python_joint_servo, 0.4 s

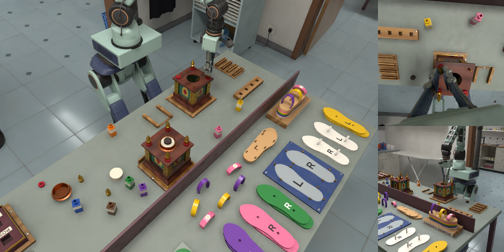R joints -35 19 -19 114 8 48 -9, 434 134 968, 0 0 -100, 33 -94 0, 14. Torso joints 354. Base. Camera 1030 -713 1746, -41 52 -75, 73 68 6
arm.servo_j([-0.605, 0.333, -0.334, 1.997, 0.148, 0.834, -0.150])
arm.gripper.move(0.014)
torso.move(0.354)
base.move(0.000, 0.000, 0.000)

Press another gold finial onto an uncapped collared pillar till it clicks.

arm.servo_j([-0.602, 0.335, -0.333, 2.001, 0.150, 0.826, -0.154])
arm.gripper.move(0.000)
